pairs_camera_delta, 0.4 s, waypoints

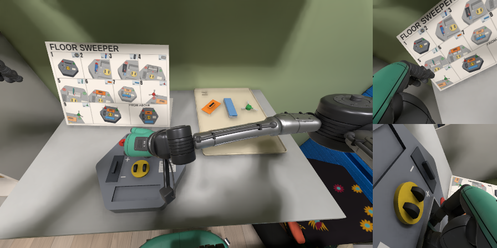R -138 81 450, -12 18 98, -99 -8 -11, 0, tips 15 37 124, 16 56 125, 6 46 63, -10 43 55, -22 42 51. L -356 -56 254, -2 66 75, 13 75 -65, 96, tips 15 12 123, 21 -106 124, 4 -106 125, -13 -107 122, -28 -104 102. Base. Head -7 37. Camera 447, 2 -66 -75

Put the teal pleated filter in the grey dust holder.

R: position x=+0 y=+0 z=+1 rotation rx=+0.0 ry=+0.1 rz=+0.0 grip=+6 thumb thumb_x=+0 thumb_y=-7 thumb_z=+0 index index_x=-1 index_y=+7 index_z=+0 middle middle_x=+0 middle_y=+0 middle_z=+2 ring ring_x=+0 ring_y=-1 ring_z=+1 little little_x=+1 little_y=-1 little_z=+1 | L: position x=+0 y=+0 z=+0 | base forward=+0 left=+0 turn_left=+0.0
